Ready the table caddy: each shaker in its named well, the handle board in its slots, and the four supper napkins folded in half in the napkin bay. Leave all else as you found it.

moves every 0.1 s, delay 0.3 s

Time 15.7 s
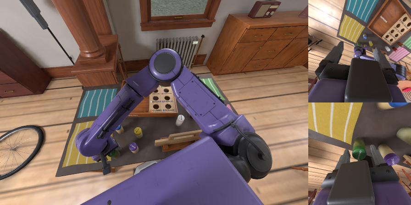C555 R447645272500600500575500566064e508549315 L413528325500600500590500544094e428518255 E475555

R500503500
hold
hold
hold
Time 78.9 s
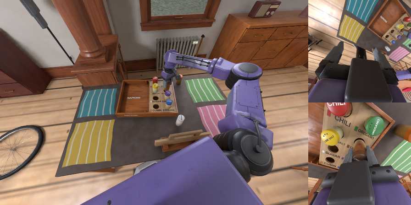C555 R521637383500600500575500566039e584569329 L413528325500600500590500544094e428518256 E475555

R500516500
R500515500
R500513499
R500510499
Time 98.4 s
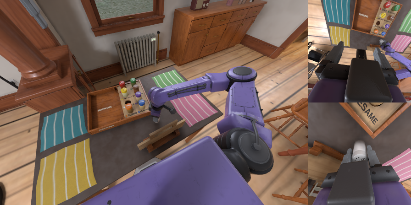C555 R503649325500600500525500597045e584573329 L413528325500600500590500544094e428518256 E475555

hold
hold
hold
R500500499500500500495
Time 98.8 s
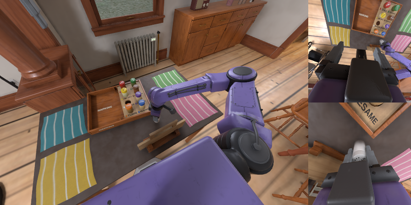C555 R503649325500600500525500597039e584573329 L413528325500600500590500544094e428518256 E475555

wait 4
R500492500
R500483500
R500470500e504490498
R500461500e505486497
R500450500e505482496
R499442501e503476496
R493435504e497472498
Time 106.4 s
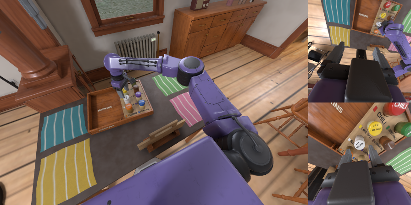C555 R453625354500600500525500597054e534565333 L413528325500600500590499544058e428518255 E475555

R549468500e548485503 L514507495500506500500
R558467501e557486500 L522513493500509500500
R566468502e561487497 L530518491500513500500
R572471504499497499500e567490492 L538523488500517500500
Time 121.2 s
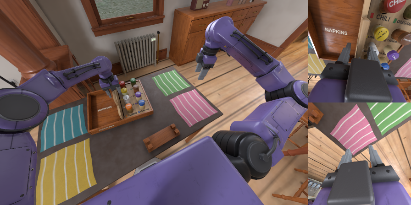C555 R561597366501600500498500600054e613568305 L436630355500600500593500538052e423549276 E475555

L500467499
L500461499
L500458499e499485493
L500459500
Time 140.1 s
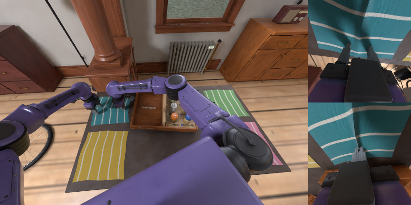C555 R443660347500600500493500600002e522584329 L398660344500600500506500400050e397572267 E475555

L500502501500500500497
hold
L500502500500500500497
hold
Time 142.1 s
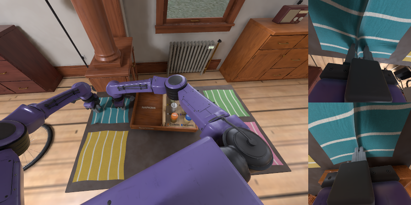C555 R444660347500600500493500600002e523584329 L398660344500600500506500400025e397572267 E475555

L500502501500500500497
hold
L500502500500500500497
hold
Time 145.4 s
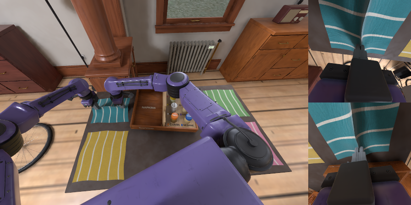C555 R443651347500600499494500600002e524580330 L399651344500600500506500400002e396567265 E475555

R500460500 L500460500
R500460500 L500460500
R500461500 L501461500
R500463500 L501463500
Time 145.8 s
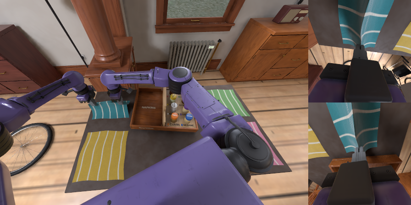C555 R443640347500600499494501600002e525575330 L399640344500600500506500400002e395563264 E475555

R500466500e501486500 L500466500
R500470500 L500470500e500486497
R500474500 L500474500
R501478500 L500478500
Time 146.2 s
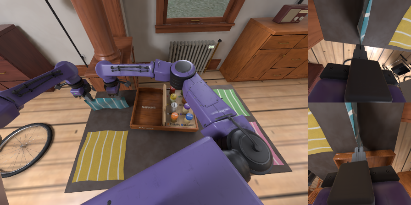C555 R443628347500600499494501600002e525568331 L399629344500600499506499400002e395557262 E475555

R500481500 L500481500
R500484500 L500484500
L500489500
R500494500
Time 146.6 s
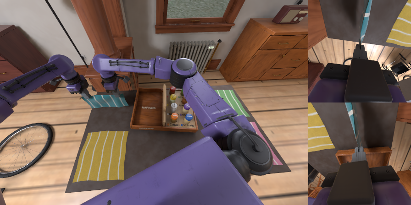C555 R443622347500600499494501600002e526566330 L399622344500600499506499400002e395554262 E475555

hold
hold
hold
hold
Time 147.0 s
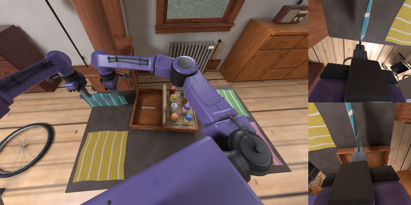C555 R443618347500600499494501600002e526564330 L399619344500600499506499400002e396552261 E475555

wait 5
R503500501501497500500 L504499498501498500500
R507499503501495500500 L508498497501495500500
R511498506501492500500 L513497495501493500500
R515497508501490500500 L517497494501491500500
R518496510500489500500 L521496493500489500500
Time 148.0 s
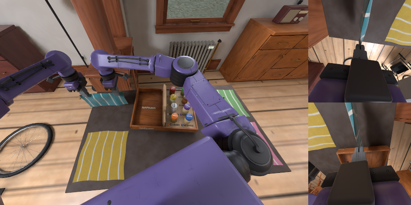C555 R444618347500600500493500600002e526564330 L399618344500600499507499400002e396552261 E475555

R521495511500487500500 L524496492500487500500
R523495513500485500500 L528495490500485499500
R526494514500483500500e522504507 L531494489500483499500
R528494516500481499500e523505506 L536494488500481499500
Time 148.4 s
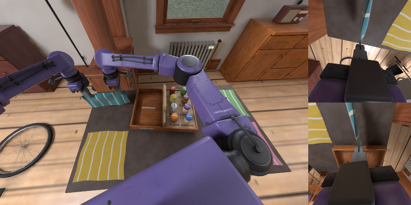C555 R448618349500600501483499599002e529563332 L404618342500600500516500401002e395550260 E475555

R530494517500480499500e524507506 L540493487500480500500
R531494518500479499500 L543493487500479500500
R532494518500478500500 L546493486500478500500e513481499
R531493517500478500500 L547494486500478500500e515482501
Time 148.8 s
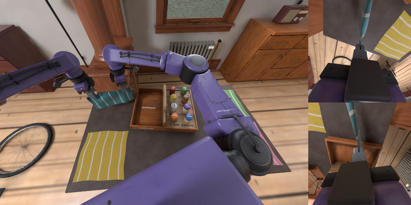C555 R456615354500600500464500593002e538564334 L415616339500600500536500407002e397543258 E475555

R531494516500478500500 L549495486500478500500
R530495515500478500500 L550495487500478500500
R530496513500478499500 L550496487499478499500
R530496513499478499500 L551496487499478498500
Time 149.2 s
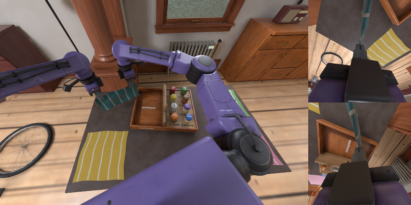C555 R466614360500600500444500583002e546566336 L429614335500600501556501417002e401538258 E475555

R529496511498479498500 L552497488498478498500
R528497511498479497500e517506500 L553498488498479497500e527488507
R528498509498479497500 L553498489498479497500e527490507
R528499508498479496500 L554499489498479496500e527492507
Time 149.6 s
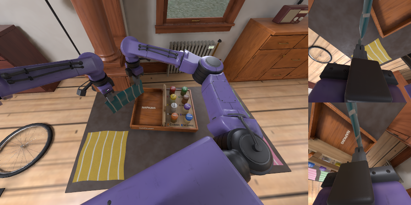C555 R473613363500600500428500570002e551566336 L442613332500600500571500430002e407533259 E475555

R528500507498479496500 L554499489498479496500e529492507
R527501505498480496500 L556500489498479496500e530492507
R527501505498480496500 L555501490498480496500e531493507
R527500504498480496500 L556501491498480496500e532494506
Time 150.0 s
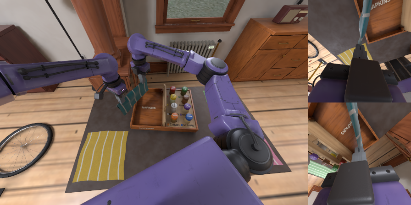C555 R483612367504600498414505550002e557568336 L460612328504600498586496449002e417529262 E475555

R527501503498480496500 L555502492498480496500e533496506
R526501502499480496500 L555501492499480496500e533497505
R525502501499480496500 L554501493499481496500
R521503501499480496500 L551503494500481496500
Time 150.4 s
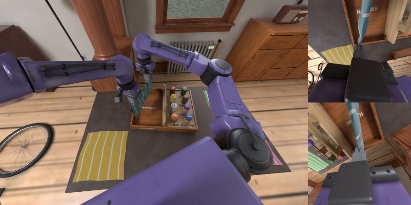C555 R491612368509600498405509531002e562570336 L477612326508600497595491469002e427527264 E475555

R519506500499481496500 L547506495500481495500
R518511500499486495500 L541512496500486495500
R520517499500492494500 L534517498500491493500
R520522499500497493500 L526522498499496493500
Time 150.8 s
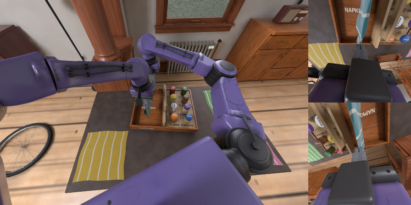C555 R497613369512599499402512513002e565570335 L491613324512599498598488486002e434526265 E475555

R517525499500499493500 L519524499499499492500
R514524499499500493500 L513524499500500493500
R510522500499500494500e501511499 L510522499500500494500
R508518499500500495500 L507519499500500495500
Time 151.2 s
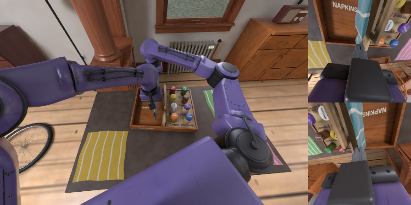C555 R503618369518598500402518504002e568572335 L501618324518598499598482496002e441528267 E475555

R506515499500500496500 L506515499500500496500
L504510500
R502505500
hold
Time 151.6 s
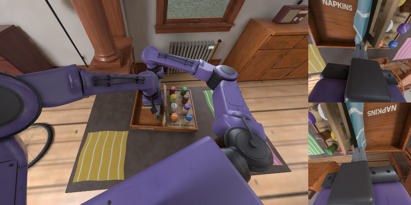C555 R506625368524597499403524504002e569575334 L505625324524597499597476496002e441532270 E475555

hold
hold
hold
hold
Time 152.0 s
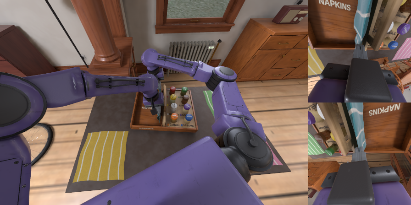C555 R507627368526597499403526504002e569577334 L505627324526597499597474496002e440534271 E475555

hold
hold
hold
hold
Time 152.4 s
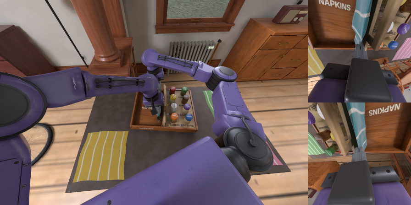C555 R507627368526597499403526504002e569577334 L505627324526597499597474496002e440534271 E475555

hold
hold
hold
hold
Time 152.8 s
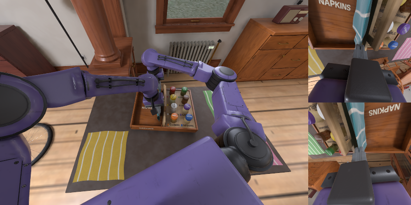C555 R507627368526597499403526504002e569577334 L505627324526597499597474496002e440534271 E475555

hold
hold
hold
R497503499500500499500 L497502500500500499500
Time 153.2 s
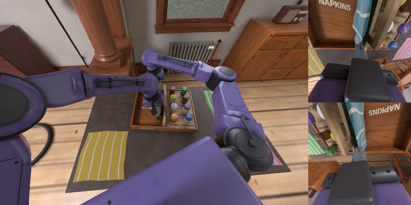C555 R507627368526597499403526504002e569577334 L505627324526597499597474496002e440534271 E475555

R493506499499500498500 L493505500
R489510499499500497500 L488509500500500498500e486507502
R486512500499500497500 L485511500500500497500
R484513500500500497500 L484513500499500497500
R484514501500500497500 L484514501500500497500
R484514500 L485515500499500497500
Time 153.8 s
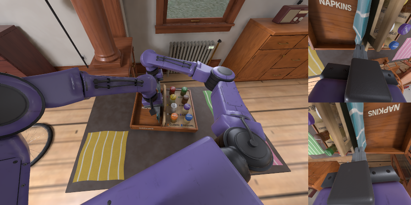C555 R505628368528596499404528504002e566577335 L503628324527596499596473496002e437535271 E475555

R485515501500500497500 L485516500500500497500
R485516501 L485515500500500497500
R485516500500500497500 L484515501500500497500
R484515500 L484515501
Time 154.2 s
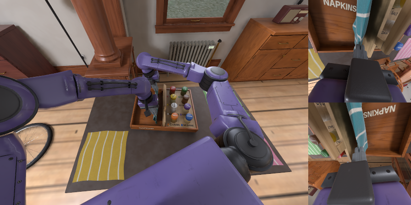C555 R500632368531595498405531504002e560578336 L499632324530595499595470496002e432537272 E475555

R485515501500499497500 L484516500500500497500
R485515501 L485516500
R485516500500499497500 L485515501500500497500
R485516500 L485515501
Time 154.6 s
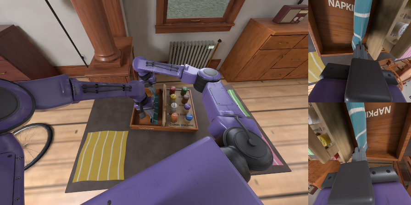C555 R497636369533594498406533504002e555580336 L495636324533594499594467496002e429539272 E475555

R485515500501500497500e479510497 L484515501500500497500
R484515501e477511497 L485515500
R484515501500500498500e476511496 L484516500500500497500
R484516501500500498500e477510495 L485516501
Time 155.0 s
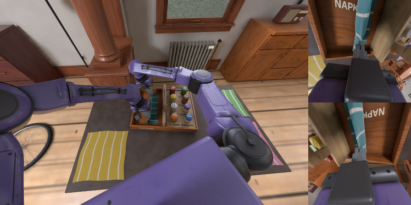C555 R491641369536593498407536503002e547582335 L489641324535593499593465496002e424543273 E475555

R485515501500500498500e476510495 L485516501499499497500
R485516500500500497500 L485515501
R485515500 L485515500500500497500
R485514500500500497500 L485514501
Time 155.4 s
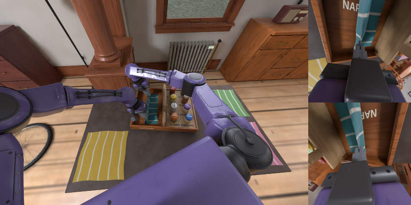C555 R487645369538593498408538503002e542585334 L485645324538593499593462496002e421545273 E475555

R486513500 L486514500500500498500
R488512500500500498500 L488512501500500498500
R491510500 L490510500
R494507500 L494507500
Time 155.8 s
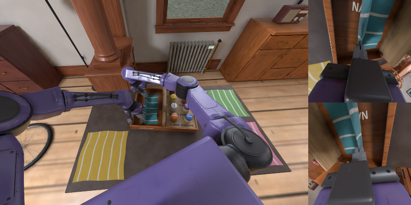C555 R482651369541591498409541503002e532588331 L480651325540591499591459496002e416550273 E475555

hold
L499501500
hold
hold
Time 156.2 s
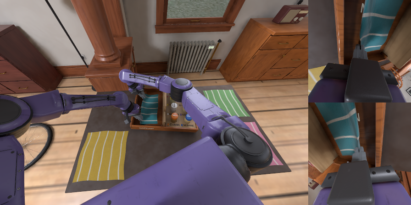C555 R479654369542591498409542503002e529589330 L478654325542591499591458496002e414552273 E475555

R500500500500500499515 L500500500500500500515
hold
hold
hold
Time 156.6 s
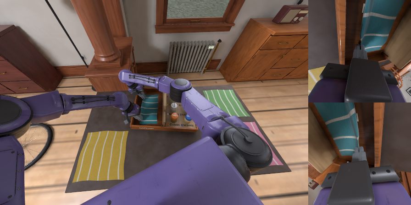C555 R479654369542591498409542503004e528589330 L477654325542591499591458496017e414553273 E475555

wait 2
R500499500 L500499500
R498496500 L498497500
R496493500501500501500 L497493500
R494489500 L494489500
R492485500501500502500 L492485500500501501500
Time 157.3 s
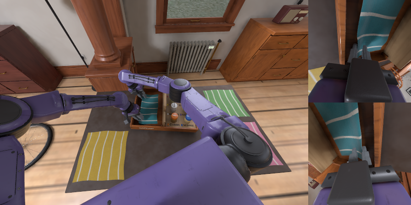C555 R479654369543590498410543503017e528589330 L477654325542591499591458496017e414553273 E475555

R490481501500500502500 L489481501500501502500
R487477500500500503500 L487477501500501503500
R485473501500500504500 L485473501500500504500
R484471501500500504500e492488499 L484471501500500504500e494481488
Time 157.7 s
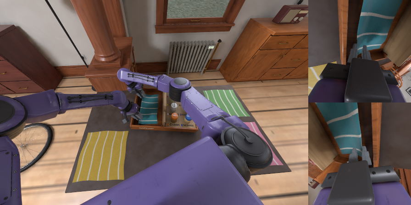C555 R478651369542591499409542504017e527588330 L476651325542591498591458496017e413551272 E475555

R484471501500500504500e490488499 L484471500500500504500
R484472500500500503500e490488497 L485472501500500504500
R485474500500500503500e491488497 L485474501
R488477501 L488478501500500503500
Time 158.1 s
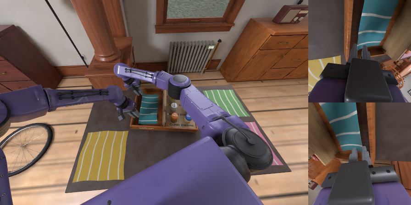C555 R473643370538592499408538504017e526584330 L471643325538592498592462496017e411545269 E475555

R492484500500500502500 L492485500
hold
L498496500
hold
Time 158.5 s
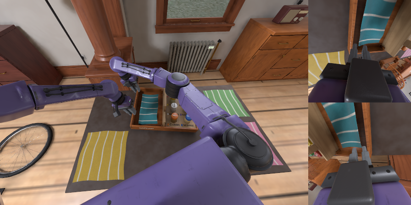C555 R469635370536593499407536504017e523581329 L467635325535594499594465496017e410540266 E475555

hold
hold
R498499495500504502535 L493499494500503502535
R497498490501508504500 L486498488500506504500
R495496483501512506500 L477497481501511506500
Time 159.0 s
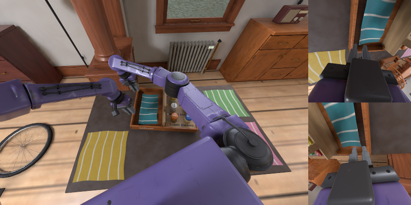C555 R468634369535594499406535504017e522579329 L466634325534594498594466496017e410539265 E475555

R494495477501515508500 L471496477501514507500
R493494471502517509500 L467495474501517509500
R493494467502519510500e528498510 L464494473502519509500e485488480
R492494465502520510500e528499508 L463494473502520510500e485488478
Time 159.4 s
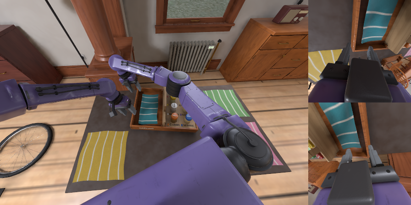C555 R467633367531595497406531511052e526579331 L462633322531595497595469489052e408536262 E475555

R492494463502520510500e527499507 L462494474503520510500e484488477
R492494461503520509500e525498506 L462494474503520510500e485487476
R491494460504520509500 L463494474504520510500e485487474
R491495459504520509500 L464495474504520509500
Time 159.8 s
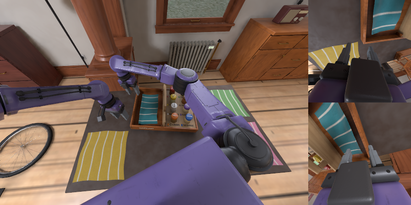C555 R465632359522597495406522527052e532578333 L453632315522597494594477473052e404533257 E475555

R491496459505520509500 L464496474505520509500
R491497457505520509500 L465497474505520509500
R491499455505520508500 L465498474505520508500
R492500453504520506500e506495501 L467499474504521506500
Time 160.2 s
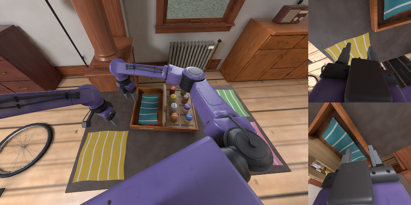C555 R463630347511599495412512547052e540577335 L442630307511599495588488454052e400530250 E475555

R492501451502521504500e499496500 L467500474503521504500
R492502450501522502500e491494499 L468502474501522502500
R491503448500522500500e486491499 L469503474500522501500
R491504446500522500500e481490497 L470504474500522501500
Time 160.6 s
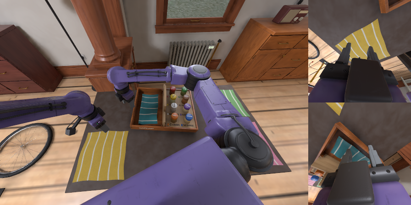C555 R460629332501600500425501566052e543575336 L430629298502600499575498434052e393527238 E475555

R491505444500522500500e478491496 L472505473500522500500
R491506442499523500500 L473506473500522500500e476519463
R491507441499523500500 L475507473500523500500e478521463
R490507441499523500500 L476508473499523500500e479523462
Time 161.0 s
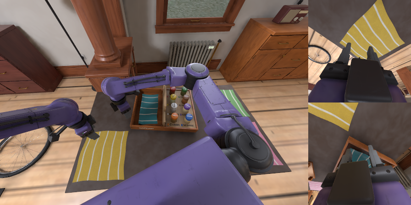C555 R458630319500600501440499580052e540573335 L422630291500600500560500420052e387530230 E475555

R489507441500522500500 L477508473499523501500e482524462
R489508442500522500500 L478508475500522501500e485524464
R489509443500522500500 L481509477500522501500e487524467
R489512448499521500500 L483512481500520500500
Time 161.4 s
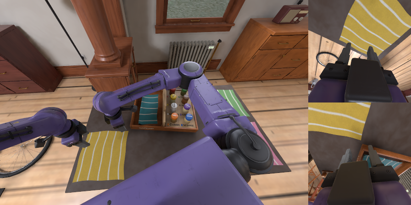C555 R455632299500600500463500593052e530570332 L414632282501600500537500407052e379538215 E475555

R490517455499519500500 L486517484499518500500
R491527466499513500500 L489527486499513500500
R493537477e480517490 L492536488
R496542487 L496542491
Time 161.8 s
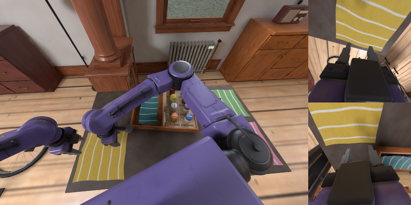C555 R452635284500600501482499598052e522568329 L408635276500600500518500402052e376543208 E475555

R498542494500501501500 L498541495
R500537497e496524497 L499537497
R500532499e498521498 L500532499
R500526500e499520498 L501526499
